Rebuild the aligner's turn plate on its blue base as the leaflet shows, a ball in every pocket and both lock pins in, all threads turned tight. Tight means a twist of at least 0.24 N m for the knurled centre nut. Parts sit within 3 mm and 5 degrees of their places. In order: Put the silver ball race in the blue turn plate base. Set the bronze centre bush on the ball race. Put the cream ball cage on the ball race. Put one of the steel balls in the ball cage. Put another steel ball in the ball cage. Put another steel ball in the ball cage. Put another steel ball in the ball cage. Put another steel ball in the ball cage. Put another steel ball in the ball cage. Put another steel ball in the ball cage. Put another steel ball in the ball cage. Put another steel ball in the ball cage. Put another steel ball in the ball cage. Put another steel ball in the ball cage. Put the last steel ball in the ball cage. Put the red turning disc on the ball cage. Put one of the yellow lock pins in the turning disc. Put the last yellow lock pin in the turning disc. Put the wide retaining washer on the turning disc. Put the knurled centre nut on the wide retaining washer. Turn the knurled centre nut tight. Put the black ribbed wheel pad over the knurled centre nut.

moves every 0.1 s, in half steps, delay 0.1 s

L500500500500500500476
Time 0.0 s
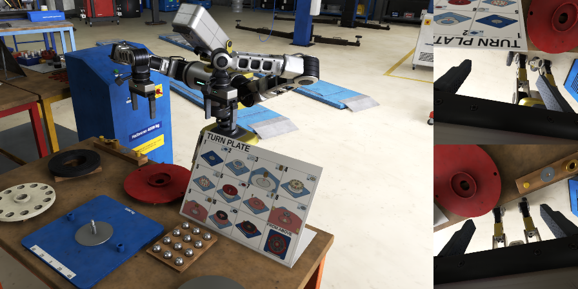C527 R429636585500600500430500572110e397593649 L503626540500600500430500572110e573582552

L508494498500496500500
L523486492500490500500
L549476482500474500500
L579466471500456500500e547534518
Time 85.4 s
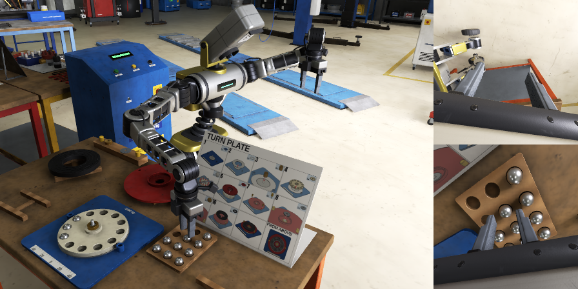C527 R479687473500600500559500419035e435622529 L595621620500600500555500416070e607598684

hold
hold
R500514500
R498526499
R498532499
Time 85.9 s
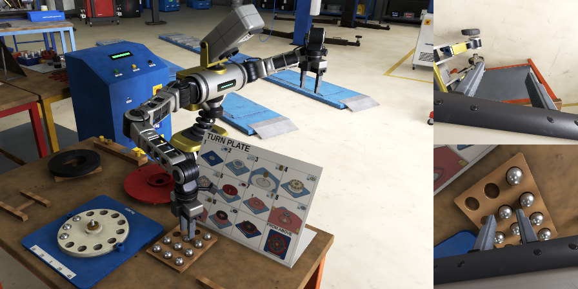C527 R479689473500600500559500419035e435622529 L595621620500600500555500416070e607598684

R497528501
R499516502
R500506500
hold
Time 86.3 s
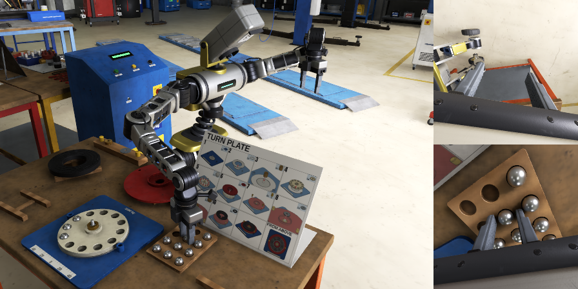C527 R479694473500600500559500419035e435624529 L595621620500600500555500416070e607598684

hold
R500500500501500498485
hold
R500500500500500500500
R500498500500500500493
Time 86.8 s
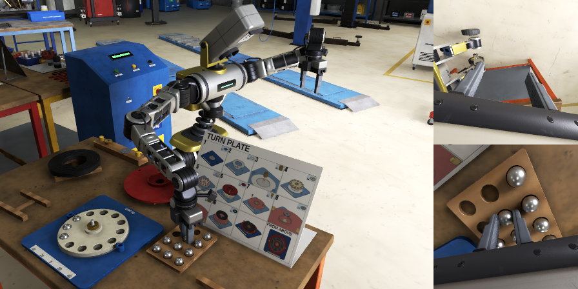C527 R479694473501600500559500419024e435624529 L595621620500600500555500416070e607598684

hold
R500488500
R496474502
R477458508
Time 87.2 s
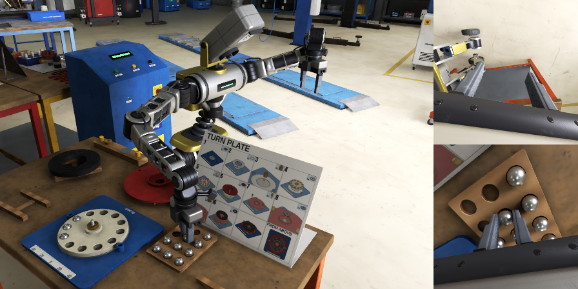C527 R479692473501600500559500419024e435623529 L595621620500600500555500416070e607598684

R448452514
R412466526
R383484535
R370494538
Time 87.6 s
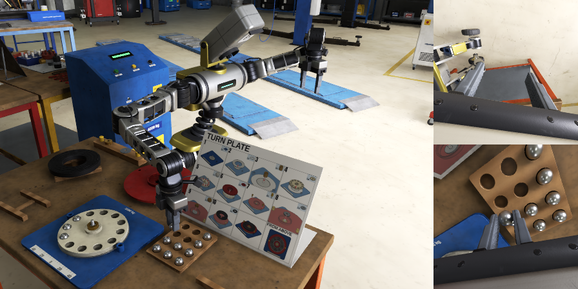C527 R465685477500600500559499419024e424621534 L595621620500600500555500416070e607598684

R370494538
R371494539e425500570
R371494539e434502571
R370494538e443502571
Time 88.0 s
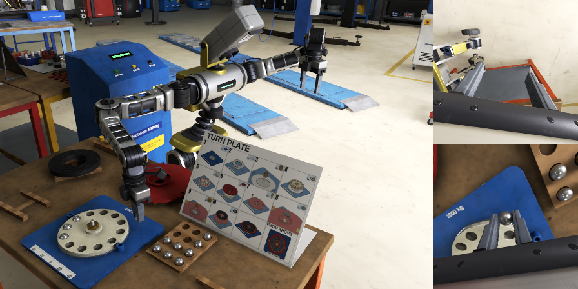C527 R437683486501600500559499419024e406620548 L595621620500600500555500416070e607599683

R370492538e451500569
R369494540e459500564
R374498539e469500558
R403516530e482504540 Le501500498
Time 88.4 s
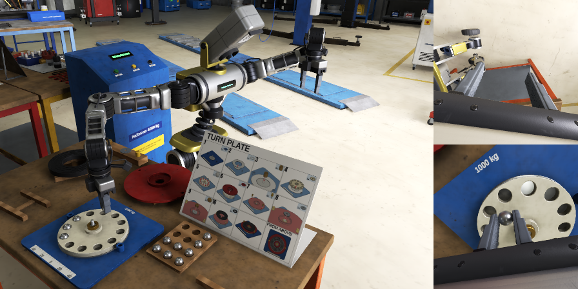C527 R405682496501600500559500419024e394621567 L595621620500600500555500416070e607599683

R434534520e491508520
R466532508
R489522503
R500514500
